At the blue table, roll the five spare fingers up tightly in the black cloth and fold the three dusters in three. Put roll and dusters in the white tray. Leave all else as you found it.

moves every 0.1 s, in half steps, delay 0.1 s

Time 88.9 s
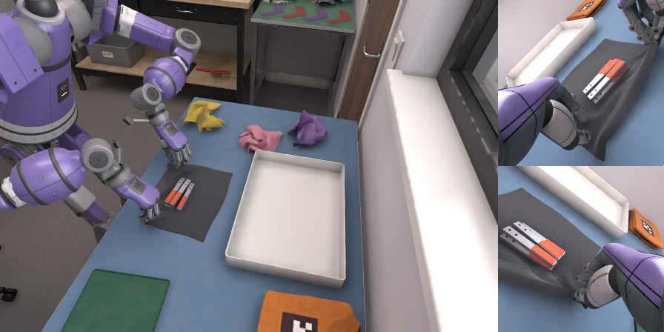C544 R432679389486599504596514477000t514546622i522555626m503554626r487547622e349633357 L443679441496600503418495557015t515468624i521438625m504438625r488437622e445620526

L492500503497524499500t500506500i500494500m500494500r500494500
L492500503497526499500t500502500i500498500m500498500r500498500
L494500502497526499500t500506500i500494500m500494500r500494500e503484516
L494502502497526497500t501502500i500498500m500498500r500498500
L494502502497526497500t501506500i500495500m500495500r500495500
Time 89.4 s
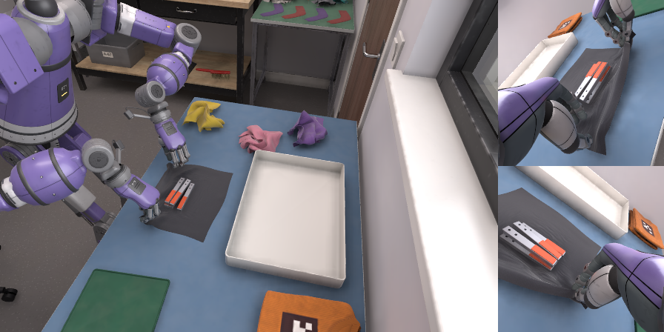C544 R432679389486599504596514477000t514546622i522555626m503554626r487547622e349633357 L441679441498600502433497574027t514474624i521432625m504432625r488432622e445617531

L492502503497526499500t500502500i500498500m500498500r500498500
L492502503497524499500t500505500i500495500m500495500r500495500
L494502500497524499500t500502500i500498500m500498500r500498500
L494504502497524499500t500505500i500495500m500495500r500495500
L494504502497526499500t500502500i500498500m500498500r500498500e503480509
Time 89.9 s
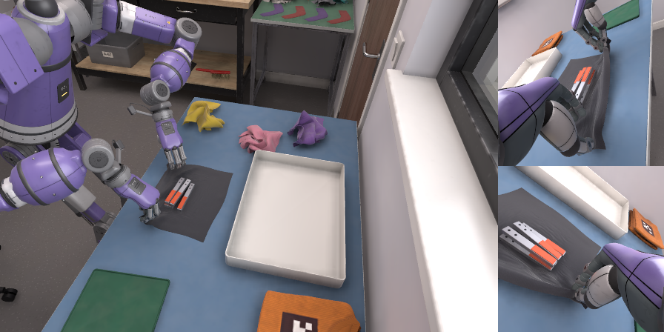C544 R432679389486599504596514477000t514546622i522555626m503554626r487547622e349633357 L439680442501600499452501588038t515480624i521426625m504426625r487426622e445614535

L494504502497524499500t500505500i500496500m500496500r500496500
L496504501498520501500t500502500i500498500m500498500r500498500
L496504501498512501500t500503500i500497500m500497500r500497500
L498502501498508501500t500502500
hold
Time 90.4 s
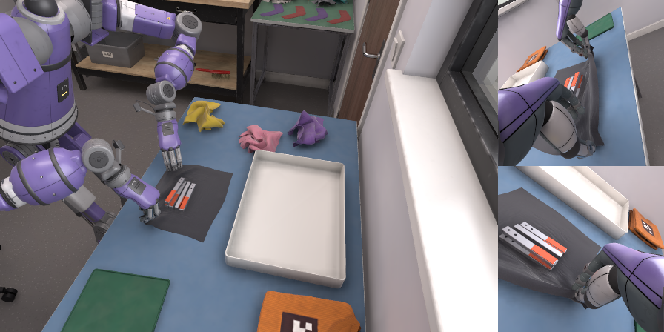C544 R432679389486599504596514477000t514546622i522555626m503554626r487547622e349633357 L438681442501600497470503595047t515484624i522422625m504422625r487421622e446610537

hold
hold
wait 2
L500502500
L499506498
L499510498
